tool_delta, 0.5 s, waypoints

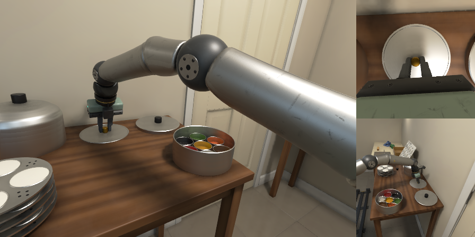R -260 285 640, -17 95 25, 83 0 55, 21. Camera 306, 2 33 94, 100 -7 0

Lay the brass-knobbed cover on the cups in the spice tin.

R511500462500500500490
